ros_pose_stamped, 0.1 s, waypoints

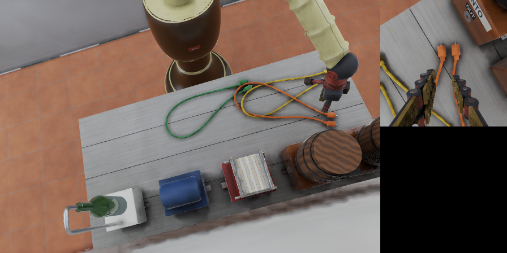R 691 419 126, 9 16 -98, 87 -49 0, 31. Base. Camera 943 -71 1119, -31 -5 -95, 26 96 -14
pose: {position: {x: 0.6908, y: 0.4185, z: 0.1260}, orientation: {x: -0.861, y: -0.501, z: -0.080, w: 0.045}}
gripper: {position: 0.0308}
base: {forward: 0.0000, left: 0.0000, turn_left: 0.000}

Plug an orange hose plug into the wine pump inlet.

pose: {position: {x: 0.7052, y: 0.4486, z: 0.0975}, orientation: {x: -0.844, y: -0.526, z: -0.090, w: 0.052}}
base: {forward: -0.0001, left: -0.0006, turn_left: 0.000}
